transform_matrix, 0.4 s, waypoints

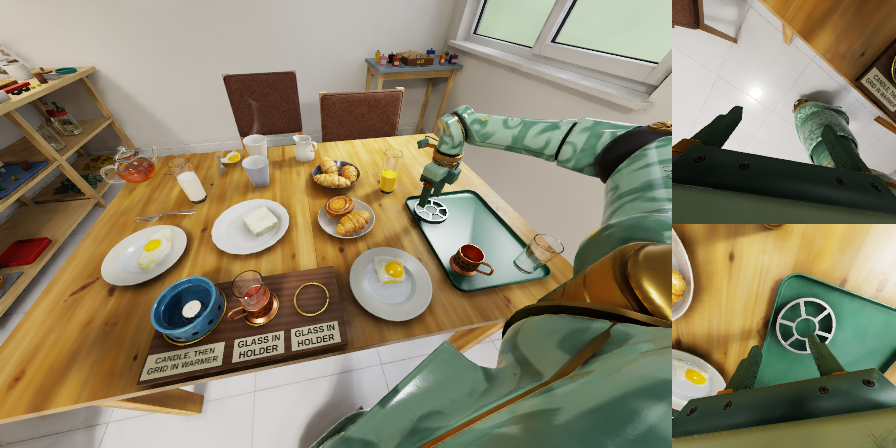R 451 -561 87, 0 1 -100, 12 -99 -1, 64. L 366 402 190, 0 0 -100, 0 -100 0, 110. Base. Head -34 47. Camera 178 -44 519, 57 -38 -73, -55 -83 0
right matrix: 0.992 0.124 -0.002 0.451 0.124 -0.992 0.013 -0.561 -0.001 -0.013 -1.000 0.087; gripper: 0.064
left matrix: 1.000 0.001 -0.005 0.366 0.001 -1.000 -0.001 0.402 -0.005 0.001 -1.000 0.190; gripper: 0.110
base: 0.000 0.000 0.000
head: -0.586 0.816

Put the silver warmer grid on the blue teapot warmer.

right matrix: 0.994 0.106 0.005 0.449 0.106 -0.994 0.008 -0.598 0.006 -0.008 -1.000 0.059
left matrix: 1.000 0.001 -0.005 0.366 0.001 -1.000 -0.001 0.402 -0.005 0.001 -1.000 0.189
